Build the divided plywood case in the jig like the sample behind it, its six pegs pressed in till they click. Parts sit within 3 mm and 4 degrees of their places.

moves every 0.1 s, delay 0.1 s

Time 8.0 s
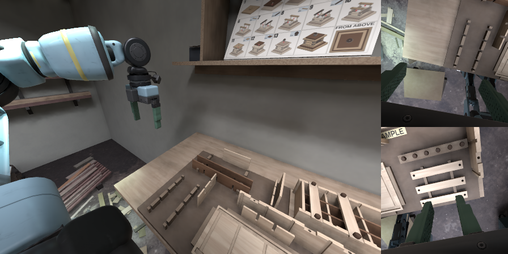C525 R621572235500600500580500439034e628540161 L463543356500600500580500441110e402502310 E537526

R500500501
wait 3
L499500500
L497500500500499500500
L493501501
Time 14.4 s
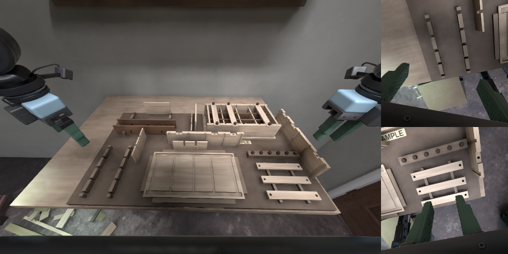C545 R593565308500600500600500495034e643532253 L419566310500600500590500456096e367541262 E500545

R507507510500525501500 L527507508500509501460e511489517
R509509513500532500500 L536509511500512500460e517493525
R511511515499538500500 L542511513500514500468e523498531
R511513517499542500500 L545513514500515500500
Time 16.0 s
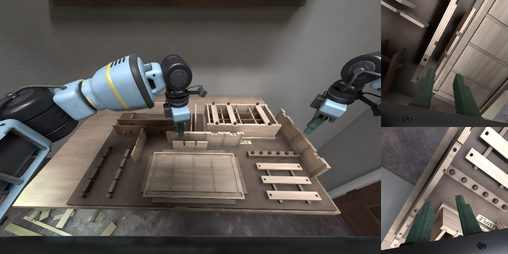C545 R612585335500600499425500434034e639534262 L494586334499600499525500403028e422541303 E500545

R511511516500541500500 L544511514501514499500
R509510513500535500500 L538510512501512499500
R508507511501529500500 L530507510501510500500
R505505508501520500500 L520505507501507500500
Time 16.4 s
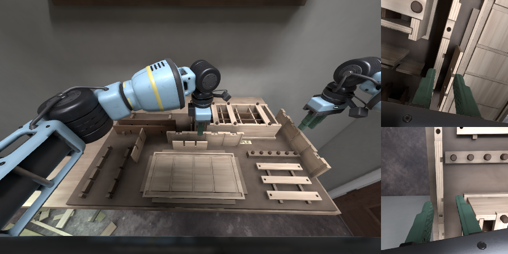C545 R616589341500600500401500485034e636536266 L512590340500600500505500400028e442543305 E500545

R503503505500512500500 L513504504500504500500
R501501502500506500500 L506502502
hold
R500500500
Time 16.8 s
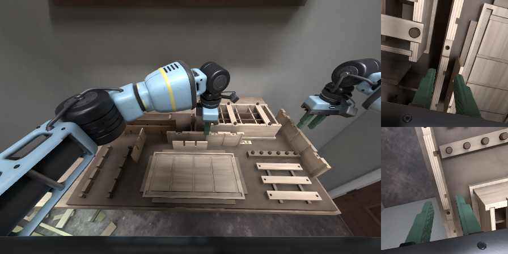C545 R617591343500600500400500502034e635536268 L517592341499600499499499400028e450544304 E500545

hold
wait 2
L499504502
L499509503500500499500
L499517503499499499500
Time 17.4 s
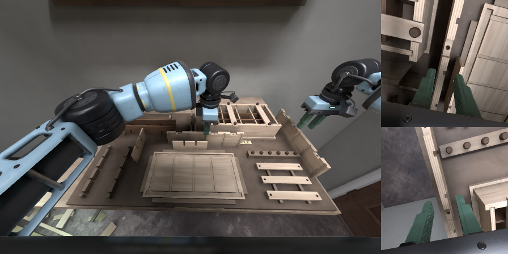C545 R617591343500600500400500501034e636536268 L516592342499600500499500400028e450544304 E500545

L499521502
L500518500
L500513500
hold
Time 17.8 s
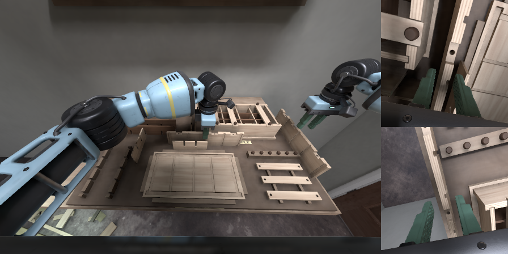C545 R617591343500600500400500501034e636536268 L516600342500600499500499400028e450548304 E500545

L500502500
hold
hold
L500500500500500500472
hold
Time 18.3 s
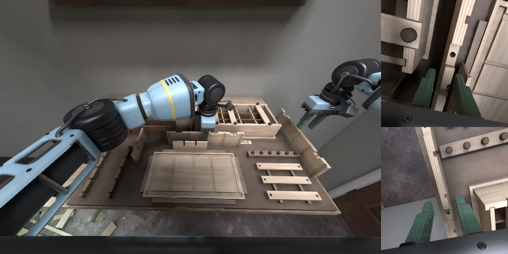C545 R617591343500600500400500501034e636536268 L516602343500600499500499400028e450549304 E500545

hold
hold
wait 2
L500495500
L500488500e499490500
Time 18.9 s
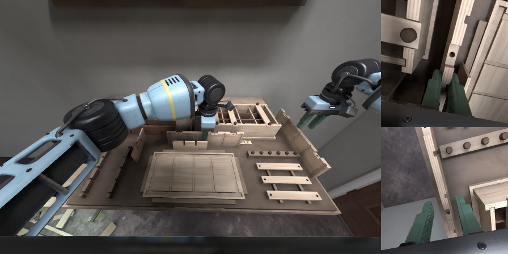C545 R617591343500600500400500501034e636536268 L516602343500600499500499400012e450549304 E500545

L500477500
L500469500
L499464498500504500500
L499463495500508500500
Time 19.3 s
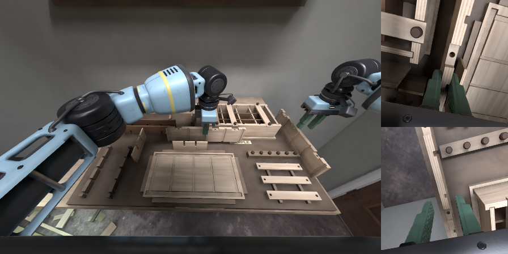C545 R617591343500600500400500501034e636536268 L516593343500600499500499400012e450544304 E500545

L498470492500513500500
L497479488500519500500
L496488485500525501500e489492500
L496494483500528501500
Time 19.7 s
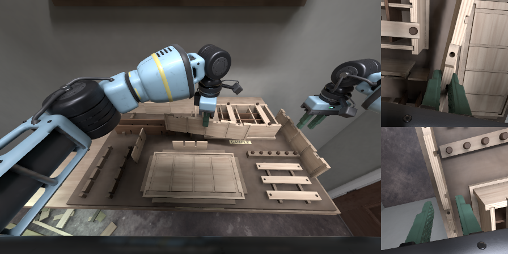C545 R617591343500600500400500501034e635536268 L515580339500600499480499402012e448538304 E500545

L495498482500530501500
L496498481500531500500
L495498481500531500500
L496498481500531500500
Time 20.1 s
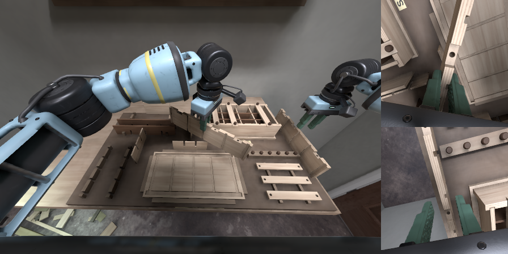C545 R617591343500600500400500501034e636536268 L513578331499600500439500421012e443537305 E500545

L496498482500530500500e491499500
L496499482500530501500e491498500
L495498482500531501500e492499500
L495498481500531500500e492501500
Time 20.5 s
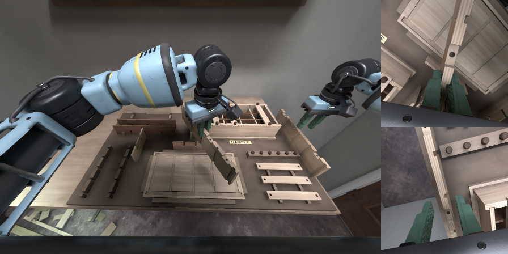C545 R617591343500600500400500501034e636536268 L512577323499600501410500457012e439537305 E500545

L496497481500531500500e491493499
L495499481500531500500e492489499
L496498482500531500500e492492499
L496498482500530500500e493498499
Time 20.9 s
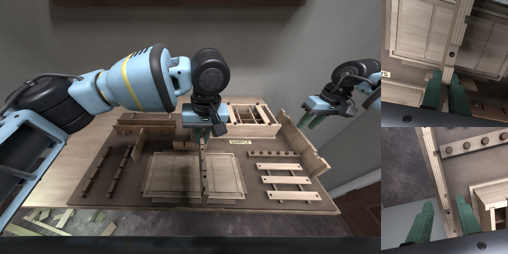C545 R617591343500600500400500501034e636536268 L510577315500600502400500504012e435535304 E500545

L495498482500530500500e494502500
L495498481500531500500e495502500
L496498481499531500500e496502500
L496496481500531500500
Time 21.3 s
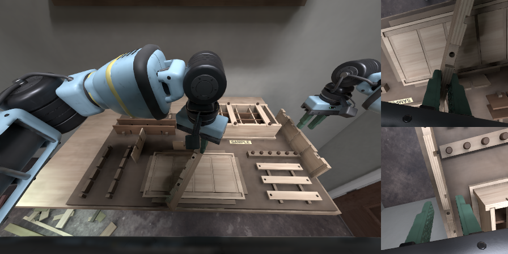C545 R617591343500600500400500501034e636536268 L508576307501600502413500549012e432535304 E500545

L496499481500531500500
L496498482500531500500
L496498482500530500500
L495498482500530501500
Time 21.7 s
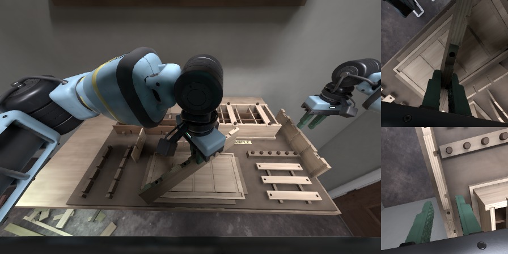C545 R617591343500600500400500501034e636536268 L506575298502600501445500584012e431536304 E500545

L496501482499528501500
L497505484499525500500e498504500
L497513488500520500500
L498520492500514500500
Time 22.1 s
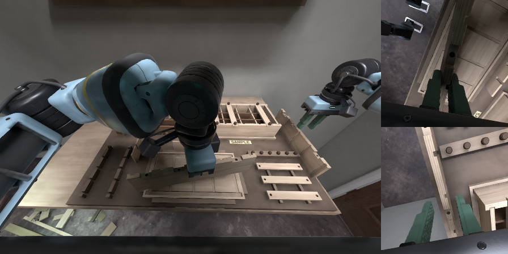C545 R617591343500600500400500501034e636536268 L505575292502600500481500598012e430538304 E500545

L499528495499508500500
L499532498500504500500
L500530499
L500525500
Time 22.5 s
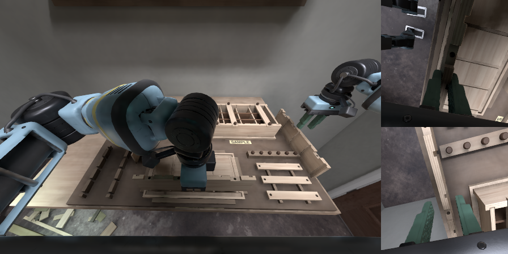C545 R617591343500600500400500501034e636536268 L504588288502600500500500600012e429546304 E500545

L500518500
L500511500
L500505500
hold
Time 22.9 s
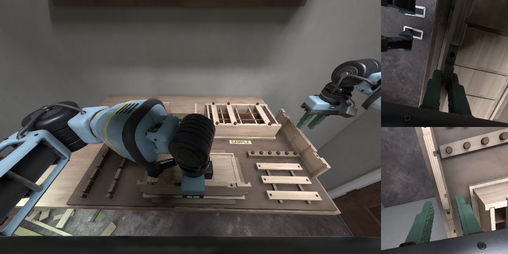C545 R617591343500600500400500501034e636536268 L504596289501600500500500600012e429551304 E500545

hold
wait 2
L501500501499500500500
L502501502
L502503501
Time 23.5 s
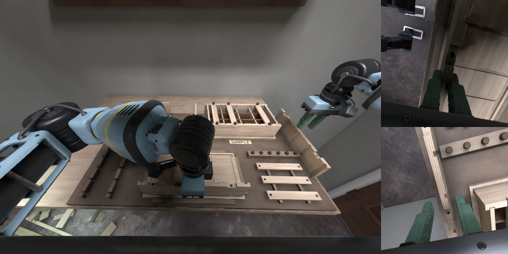C545 R617591343500600500400500501034e636536268 L504597289501600499500501600012e429551304 E500545

L500504501
L499503500
L499502500
L500502500
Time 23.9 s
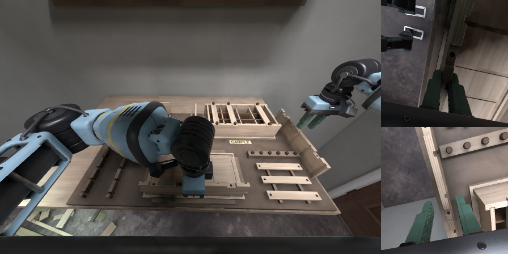C545 R617591343500600500400500501034e636536268 L504598289501600499500501600012e429552304 E500545

L500502500500500501500
L501503500
L501503500500500501500
hold
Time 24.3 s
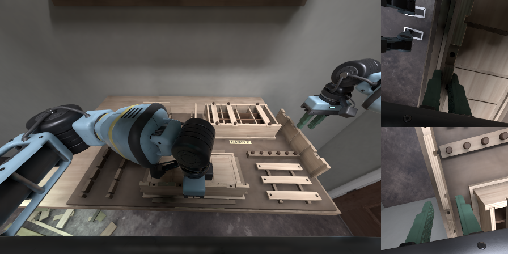C545 R617591343500600500400500501034e636536268 L504600289501600499500501600012e429553304 E500545

hold
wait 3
R500504500
R501508500
R501514500499500500500
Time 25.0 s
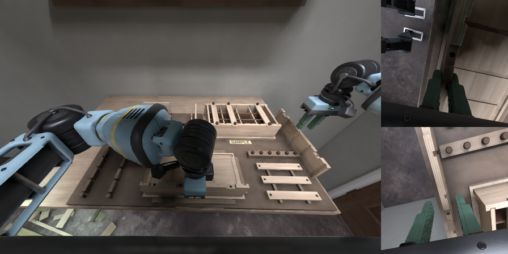C545 R617592343500600500400500501034e636536268 L505600289500600499500501600012e430553304 E500545

R501518500
R500520501
R501520500
R500515500
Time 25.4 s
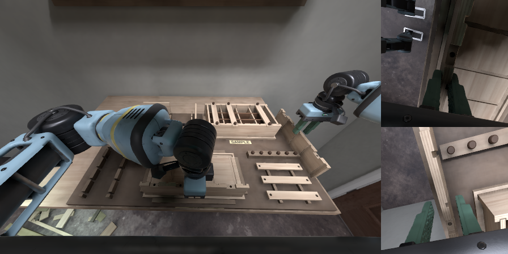C545 R617600343500600499400500501034e635539268 L505600289500600499500501600012e430553304 E500545

R500510500
hold
R500501500
hold
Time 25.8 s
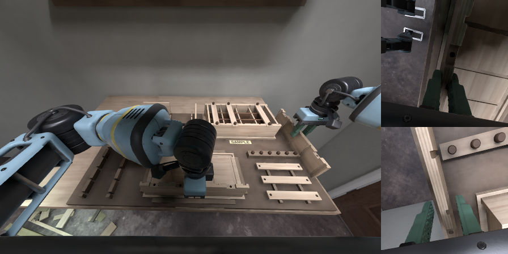C545 R618604343500600499400500501034e635541269 L505600289500600499500501600012e430553304 E500545

hold
R500500500500500499466
hold
hold
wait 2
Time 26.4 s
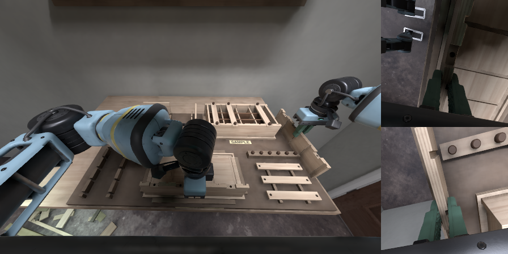C545 R618604343501600499400501501012e635541269 L505600289500600499500501600012e430553304 E500545

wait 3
R500494500 L500501500500500500510
R500487500
R500476500 L500499500
R500466499e500486498 L500495500
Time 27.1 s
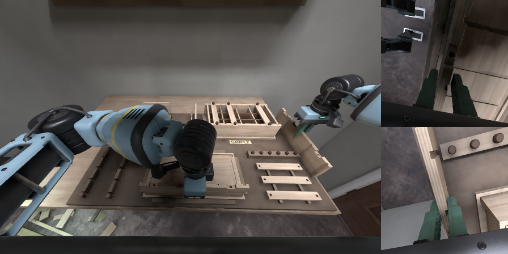C545 R617601343501600499400501501012e635540268 L505600289500600499500501600022e430553304 E500545

R499456500e498482501 L499488500
R499450500e497481501 L498480500500498500500
R497449499500499501500 L495475501500493500500
R494451499500497501500 L491472503500487500500
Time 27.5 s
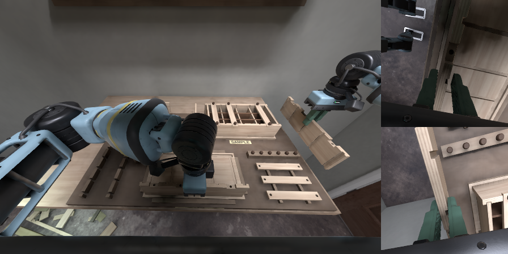C545 R617583343501600499400501501012e635533268 L504595289500600499499501600022e430550304 E500545

R487461498499494500500 L484476504500478500500
R477473496499491499500 L479480505500471500500e478485497
R465487495500487500500 L474487507500464500500e472488494
R457497493500483500500 L471491508500459500500e469492492
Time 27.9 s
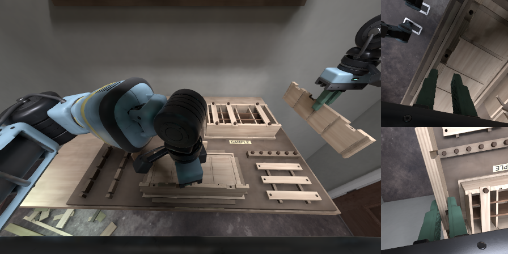C545 R612566342500600499400500493012e632527270 L498584291501600499468501595022e423543303 E500545

R451505493500480500500 L470493507500457500500
R448509492500479500500 L469494508500457500500
R447508492500479500500 L469493508500457500500
R447509492500479500500e486499516 L470493508499456500500
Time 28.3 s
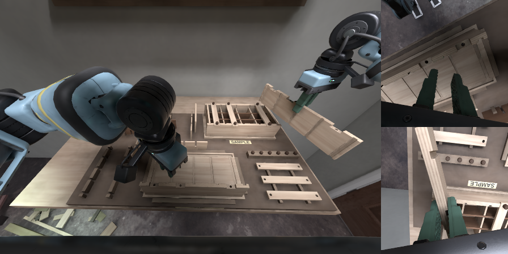C545 R591567339501600499407501465012e629527274 L485581294501600500418501557022e409541299 E500545

R447510492500479501500e482497519 L470493508499456501500
R447510492499479501500e480496519 L470493508500457501500
R448510492499479500500 L469494508500457501500
R447509492500479500500 L469494508500457500500
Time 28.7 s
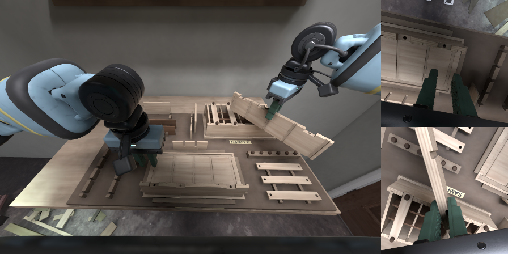C545 R571571336501600499420500440012e622526282 L473578297501600500400501503022e396539292 E500545

R447510492500479500500 L469494507500457500500e474492480
R447508493500479500500 L470493507500457500500
R447509492500479500500 L470493508500457501500
R447509492500479500500e463499520 L470493508500457501500
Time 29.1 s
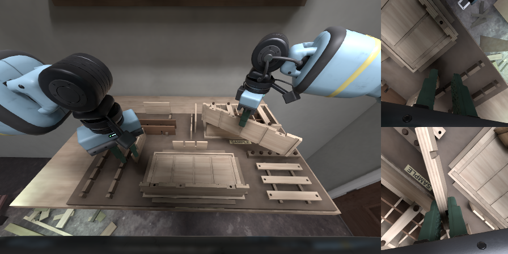C545 R544576331501600499447500415012e609526292 L458575300501600500424501434022e384536283 E500545

R448510492500479500500e462500518 L470493508500457500500
R449509493500480500500e462502516 L469493508500457500500
R452512493500481501500e463505514 L469493508500457500500
R457516494500483500500 L470494508500457500500
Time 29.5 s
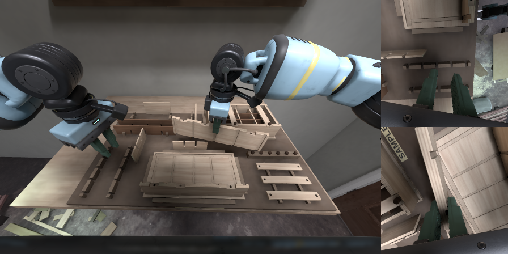C545 R521580328502600499477499403012e592527300 L444572304500600500480500402022e376535274 E500545

R468520496500487500500 L470493508500457500500
R478525497500491500500 L470493508499457501500
R488526498500495501500 L471493508500457501500e490498484
R495525499 L472494507500459500500e490495482
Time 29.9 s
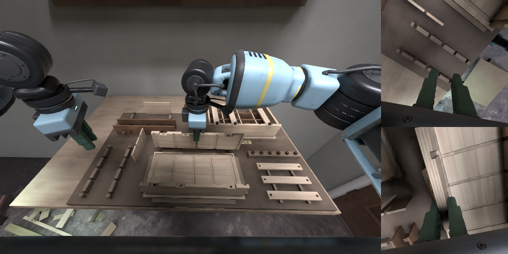C545 R507589325502600499498499400012e580531304 L431569307500600499545499410022e370534266 E500545

R499519500500500500500 L475494506500464500500e492499486
R500511500 L479495505500470500500e495499490
R501506500 L485498504500479500500
L491497503500487500500
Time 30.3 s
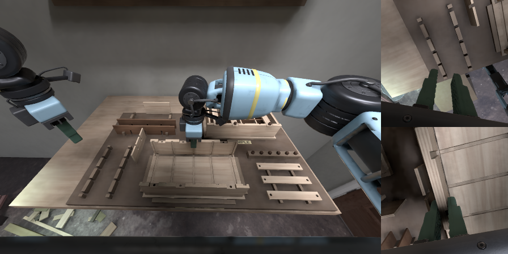C545 R505598325501600499499499400012e578536304 L419566309500600499585499447022e366533259 E500545

hold
hold
hold
R500502499
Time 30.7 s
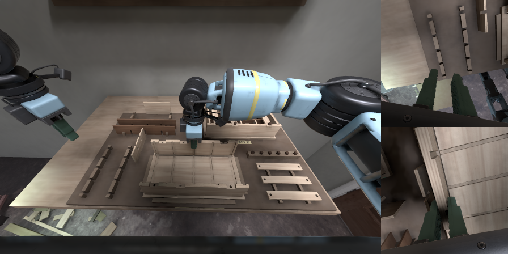C545 R505598325501600499499499400012e579536304 L417566310501600499591499458022e366534258 E500545

R500504498500500499500
R500505499
R500504500
R500503500
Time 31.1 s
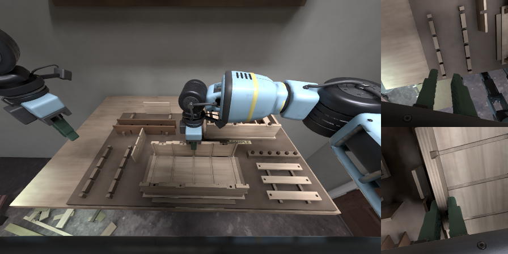C545 R505600325502600499499499400012e578537305 L417566310501600499590499457022e366534258 E500545

R499502500
R499502500500500501500
R500502500500500502500
R501503500
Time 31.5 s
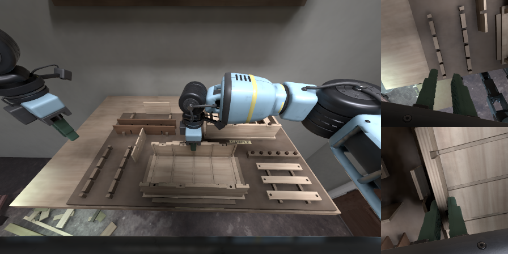C545 R505601325501600499499499400012e578538305 L417566310501600499590499457022e366534258 E500545

R501503500
hold
R500501500 L499500500
hold
